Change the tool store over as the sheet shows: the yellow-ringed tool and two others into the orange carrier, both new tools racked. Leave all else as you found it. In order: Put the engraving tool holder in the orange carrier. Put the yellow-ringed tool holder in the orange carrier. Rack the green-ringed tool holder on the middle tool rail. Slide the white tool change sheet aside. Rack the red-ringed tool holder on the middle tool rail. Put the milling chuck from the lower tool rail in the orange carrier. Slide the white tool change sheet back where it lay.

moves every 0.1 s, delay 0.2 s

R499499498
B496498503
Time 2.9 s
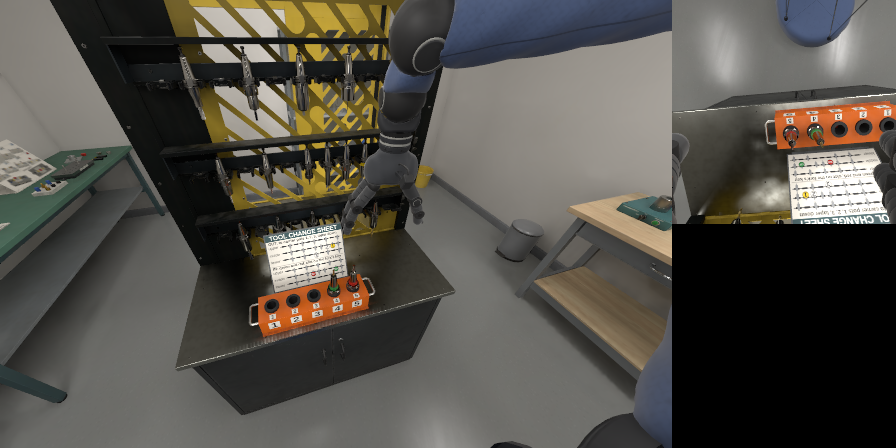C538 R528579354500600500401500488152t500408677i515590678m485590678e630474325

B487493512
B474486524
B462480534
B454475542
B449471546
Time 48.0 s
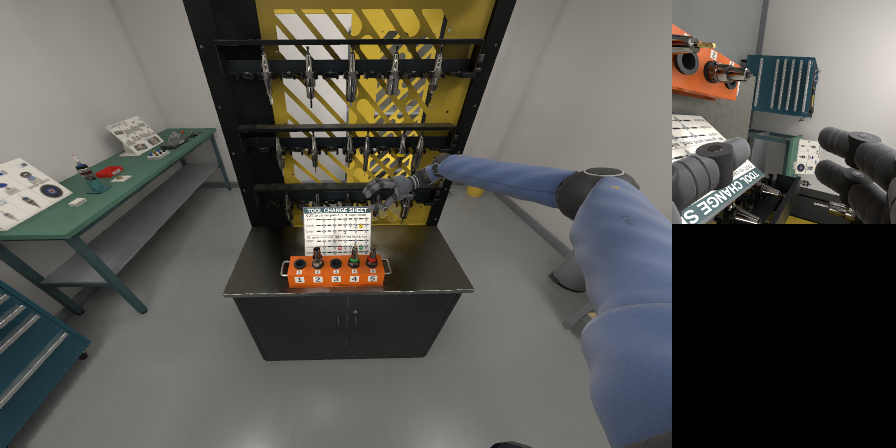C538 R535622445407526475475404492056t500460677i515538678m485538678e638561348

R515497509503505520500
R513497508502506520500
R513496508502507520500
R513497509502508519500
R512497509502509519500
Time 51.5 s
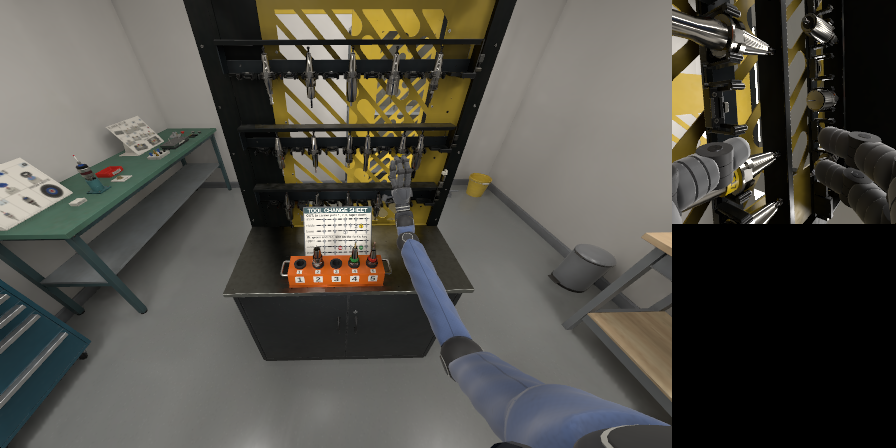C538 R563594474485420558513441421056t500460677i515538678m485538678e587667308

hold
R500499510503500502500t500499500i500502501m500502500
R501501523505499505500
R500502529505501507500i500502500
R500501527504504507500t500499500
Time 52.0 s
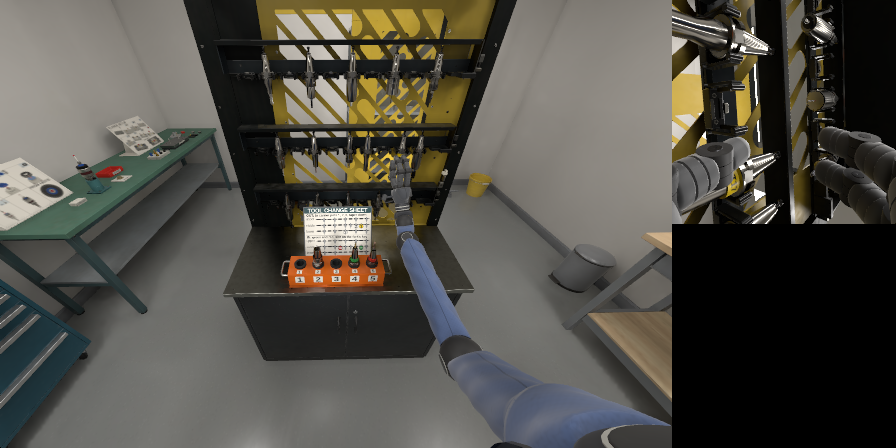C538 R563594476486419556513442420056t500460677i515538678m485538678e585667311

R500499523505506508500
R502498520506507509500
R503498518508507507500
R506497516510507502500
R510497511510505496500
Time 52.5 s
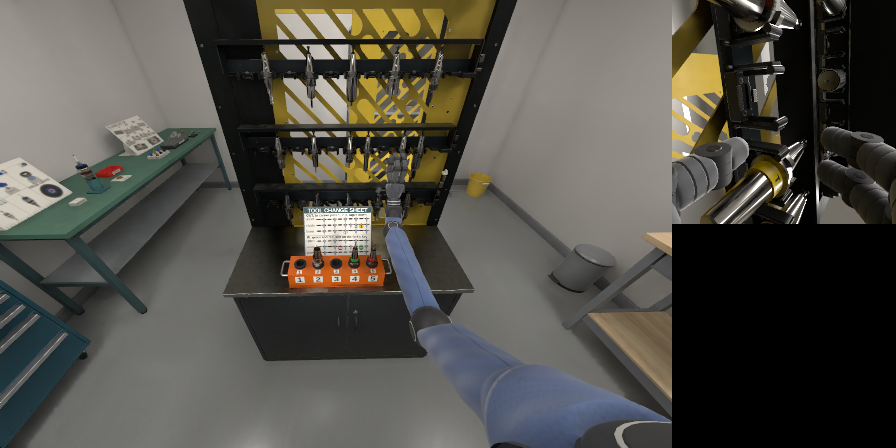C538 R565595490501412548515453413059t500459677i515540678m485540678e566657328

R513497506509502491500
R515497501506500487500
R514500500504498484500t500504500i500496500m500496500
R511500500502498485500i500498500m500498500
R509499500502498488500t500505499i500497500m500496500
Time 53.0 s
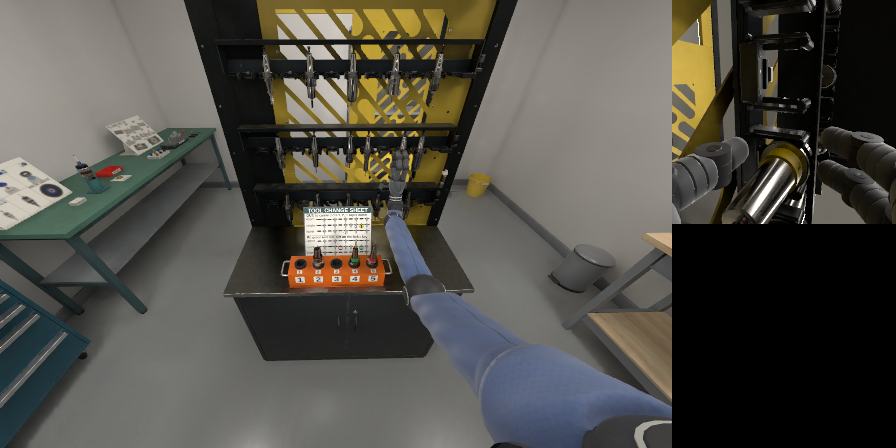C538 R570594495495406533506466406059t500459677i515540678m485540678e566640344

R503498498501499493500t500506499i500496500m500496500
Rt500506499i500495499m500495499
Rt500499500i500499500m500499500
R499497497501500499500t500502501i500497500m500497500
Rt500503501i500496501m500496501
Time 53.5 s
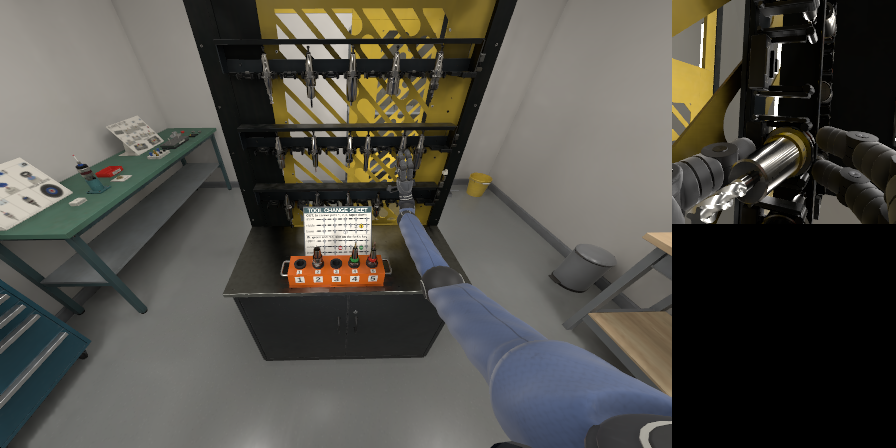C538 R573594495479407531503468405047t500466676i515535678m485535678e577635346

hold
Rt500505500i500496500m500495500
Rt500505500i500495500m500494500
Rt500505500i500495500m500499500
Rt500506500i500499500
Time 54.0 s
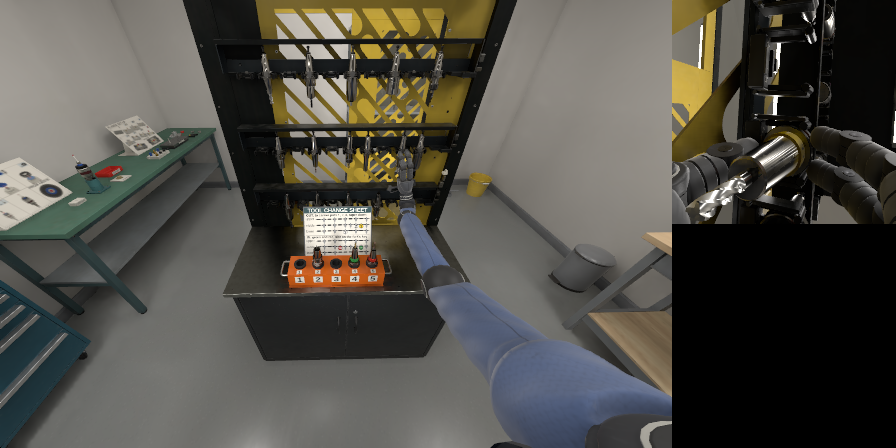C538 R573594495479407530502468405040t500469677i515531678m485531678e577634346

Rt500509497i500494498m500493498
Rt500518494i500487496m500485496
Rt500526490i500481494m500479493
hold
Ri500482494m500480493
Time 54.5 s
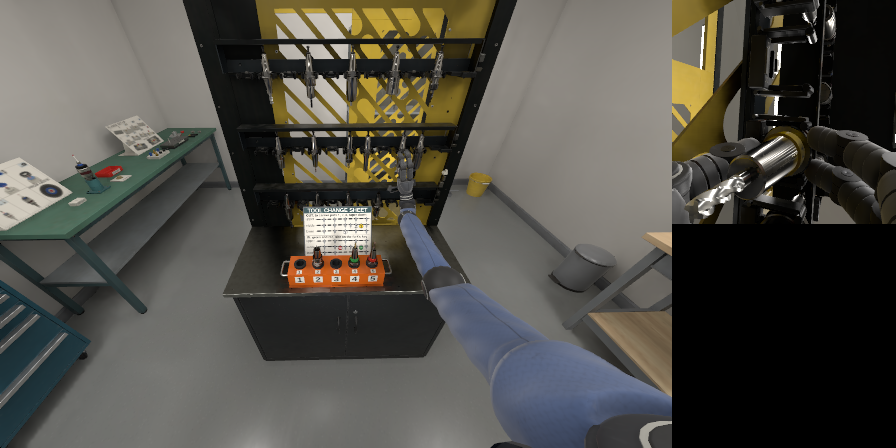C538 R573594495478407531502468405034t500471676i515527678m485528678e577635346

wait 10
R499495497
hold
hold
R499492493502499500500
R499488488503499500500
R499485486506500500500i500485495m500482494
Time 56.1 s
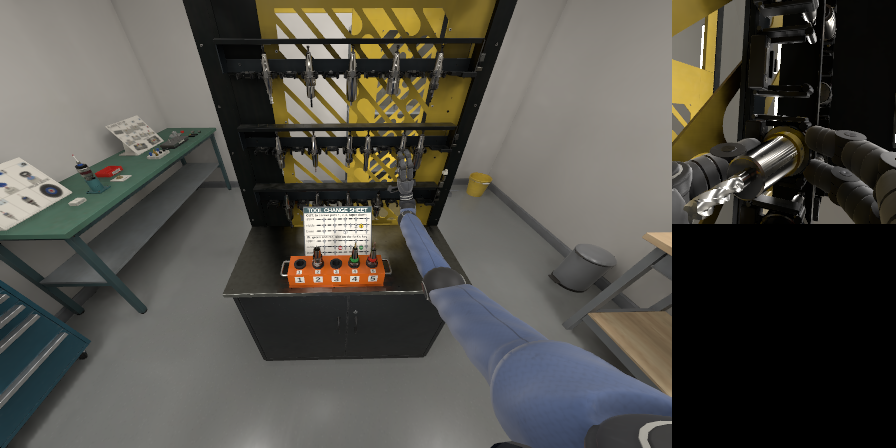C538 R573594495479407531502468405034t500471676i515527677m485528678e578635345

R498483485508500500500
R498480484510500500500
R498478483510500500500i500491497
Rt500532490m500492497
R498478486i500498500
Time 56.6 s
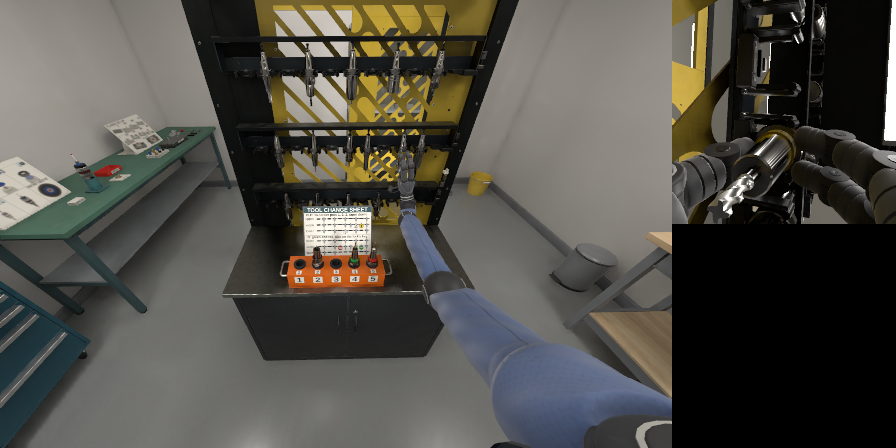C539 R573594490479406527503472404029t500465677i515516674m485517675e577637341

R498478487507500499500t500535489
hold
R498478487m500497499
R498476478509500500500
R499475470511500500500
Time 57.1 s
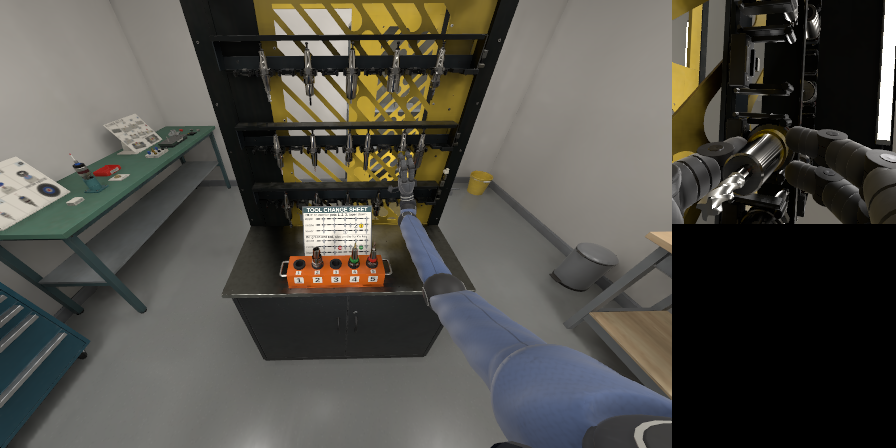C539 R573593487479405525503474404029t500460678i515510673m485512673e577638339

R499476473
R498476480509500499500t500547488
Rt500526492i500493497
Rt500518494i500489495
Rt500517494i500486494m500492497
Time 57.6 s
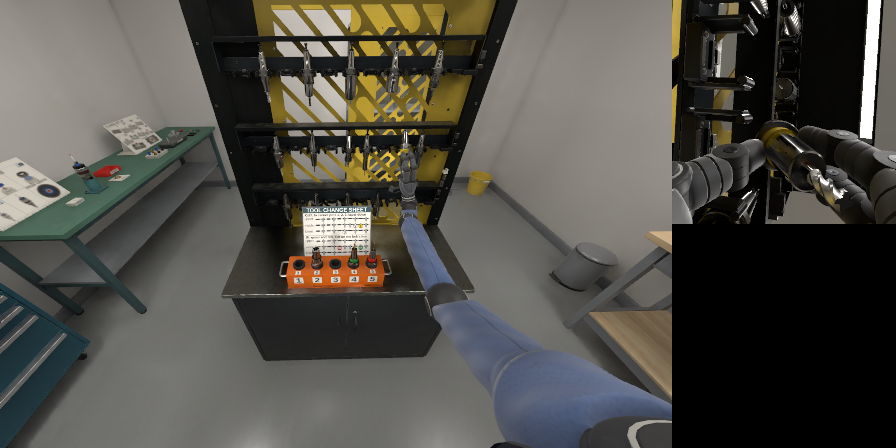C538 R573589480479404519503480402020t500476674i515521677m485516675e579644336

hold
Ri500486495
R498488497
R498488496
hold
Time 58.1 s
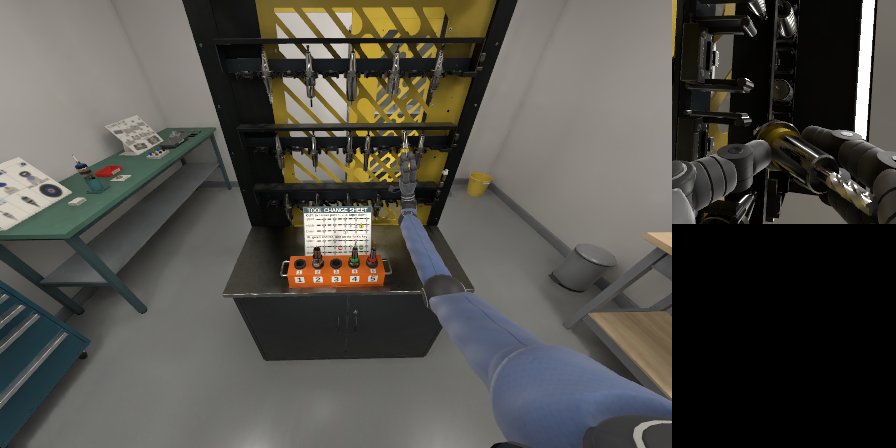C538 R573590482479404517503482402020t500479673i515524677m485518675e578639341

hold
R498494497500500500500
hold
hold
hold
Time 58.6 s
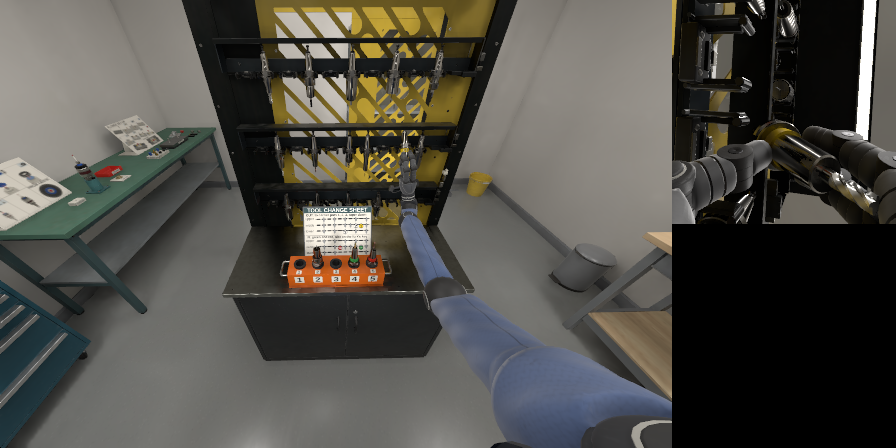C538 R573589482479404519503480402020t500479673i515524677m485519675e579641339

hold
R498497499
R498501499
R498504498502500500500
R499507497
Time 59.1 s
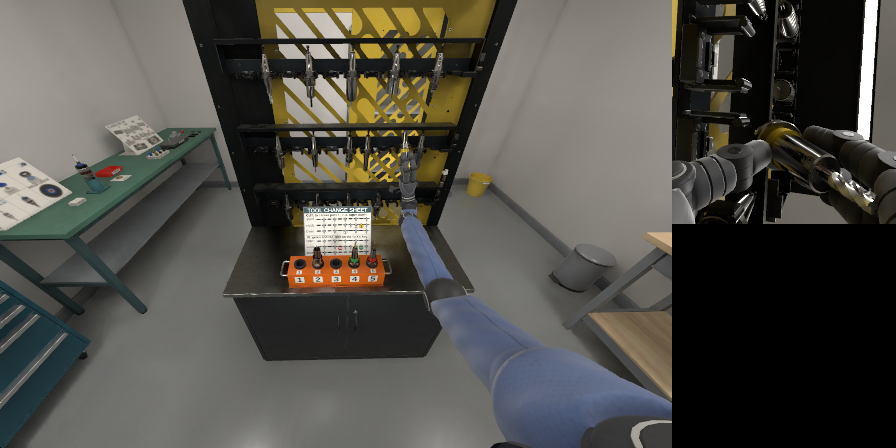C538 R573590482479404519503480402021t500479673i515525677m485519676e578641340

R500508496
R500507493
R499504487
R499501480
R500498476
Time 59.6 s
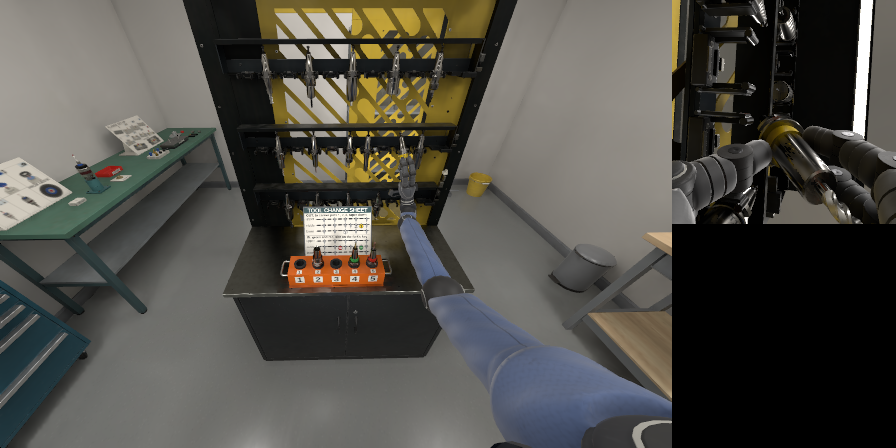C538 R574595482479404517503482402020t500479674i515524677m485519676e577641341

R500497474
R500497472
R499497472
R499496481
R499496492
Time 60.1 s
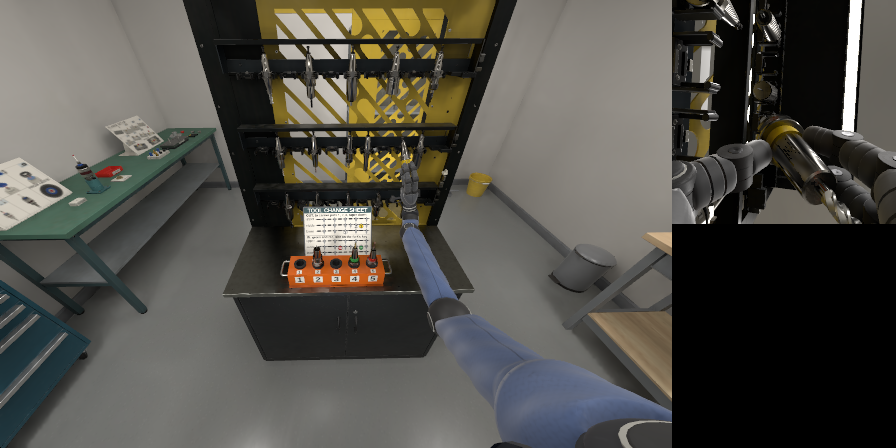C538 R574596470479404518503481402020t500479674i515524677m485519676e582653328

hold
hold
hold
hold
hold
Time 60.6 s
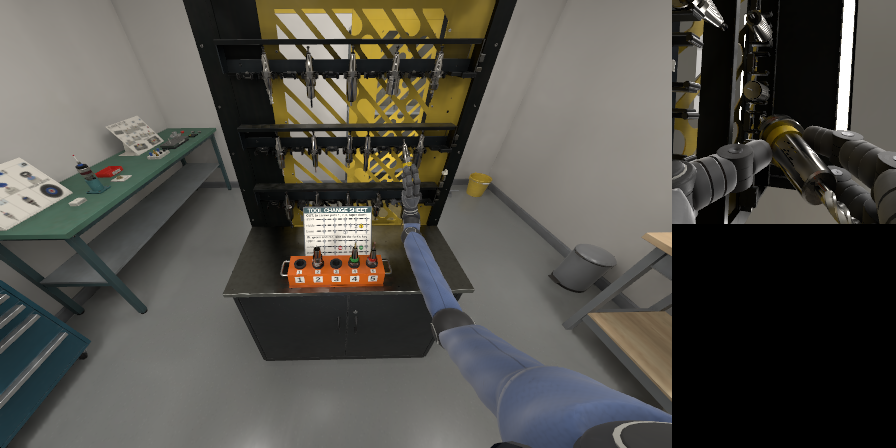C538 R574596466479404517503482402020t500479674i515524677m485519676e583657324

R500496498
hold
hold
hold
R498498486503500503500
R497500475506500506500
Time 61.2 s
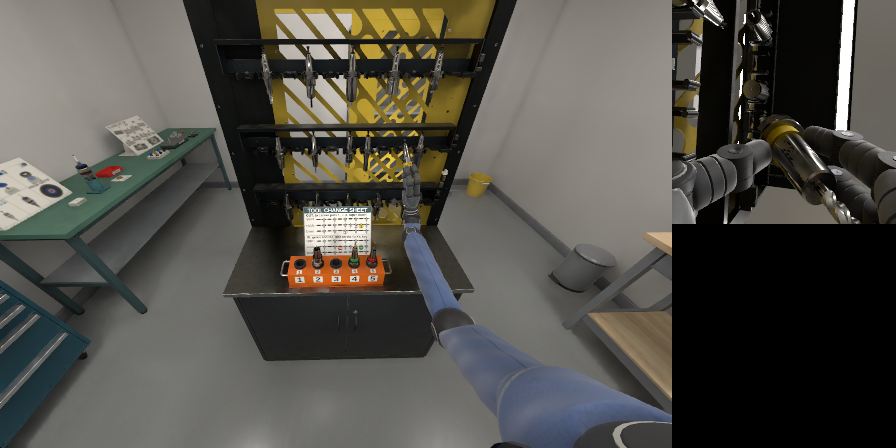C538 R574596466479404517503482402020t500479674i515524677m485519676e583656324

R495501469507500508500
R496500469507500508500
R496501470507500508500
R497501472506500508500
R497499482504500506500
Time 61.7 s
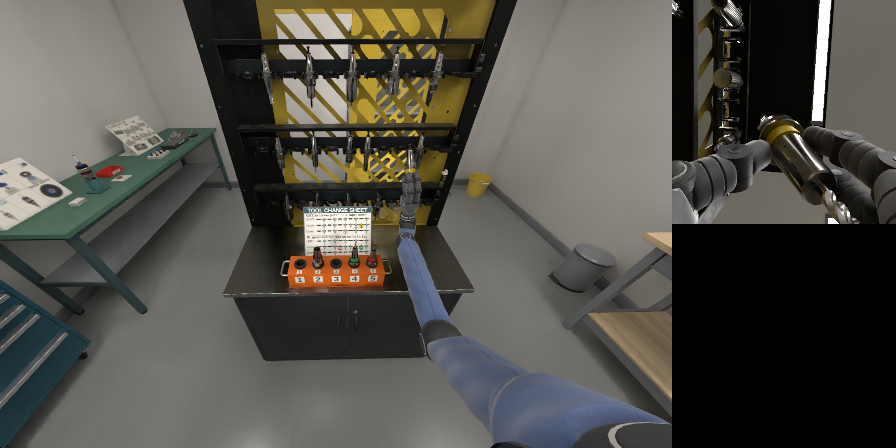C538 R574598453490401508504492400020t500479674i515524677m485519676e574663318

hold
R499497498
R499497498501500500500
R499496498
R499497498t500513495i500489497m500492497
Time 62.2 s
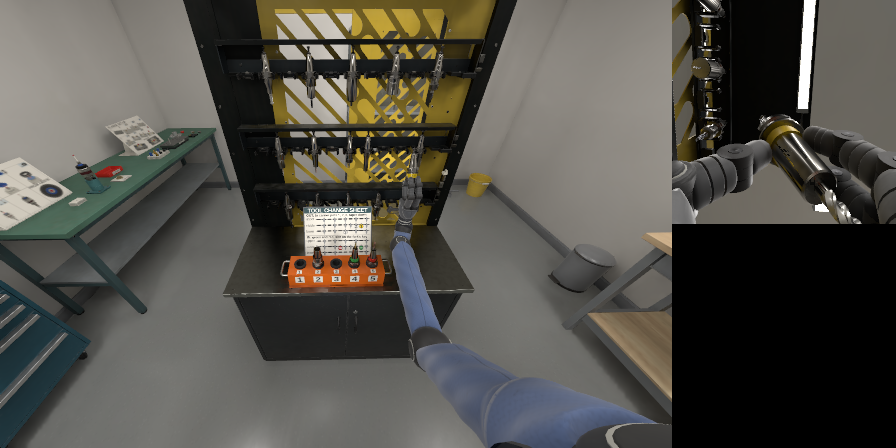C538 R574599447496400504504496400020t500479674i515524677m485519676e566667315

Rt500504499i500496499m500497499
Rt500499500i500501500m500501500
Rt500498500i500501500m500501500
Rm500501500
hold
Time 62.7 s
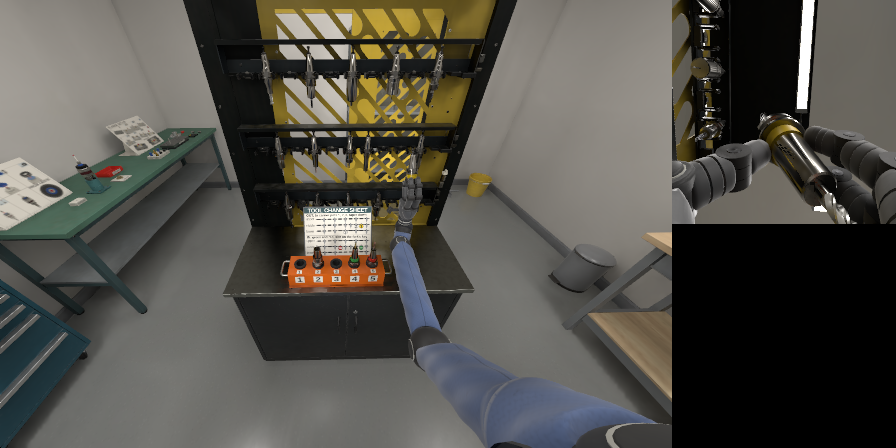C538 R574600447496400503504497400023t500477674i515526677m485520676e566667315

hold
Rt500501500
Rt500499503i500497501m500500502
Ri500497501
Rt500500502i500496501m500499502
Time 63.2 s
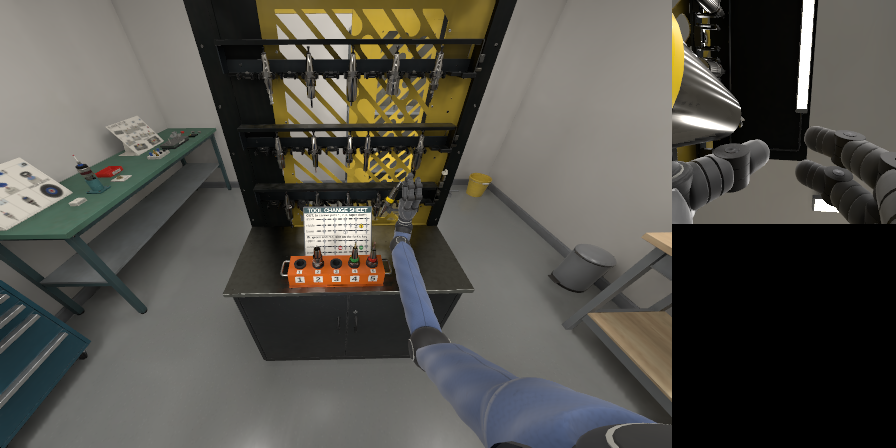C538 R574599447496400503504497400024t500476674i515526677m485521676e566667315

Rt500504501i500495500m500497501
Rt500505500i500494500m500496500
Rt500505500i500494500m500495500
Rt500505500i500495500m500495500
Rt500505500i500494500m500495500
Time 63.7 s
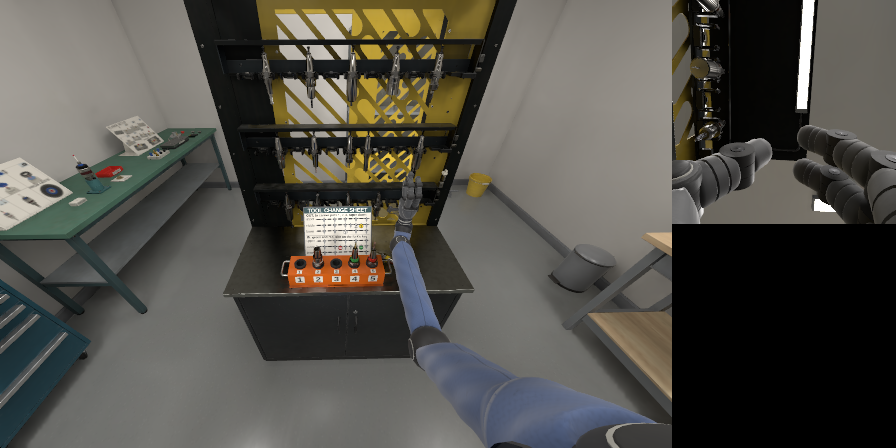C538 R574599447496400503504497400017t500479677i515519678m485518678e566667315

Rt500505500i500494500m500495500
Rt500505500i500494500m500495500
Rt500505500i500494500m500495500
Rt500505500i500494500m500495500
Rt500502500i500499500m500499500
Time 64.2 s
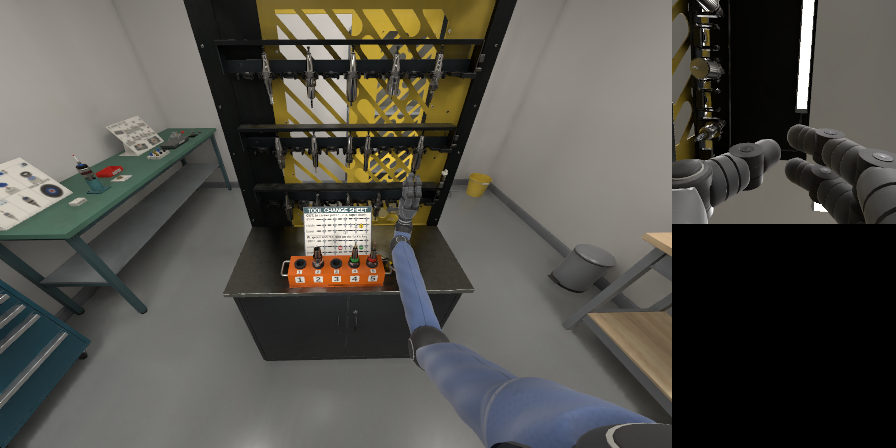C538 R574599447496400503504497400002t500486677i515511678m485511678e566667315

Rt500506498i500495498m500495498
Rt500514494i500489495m500489495
Rt500521489i500483492m500483492
Rt500518490
Rt500511494i500490496m500490496
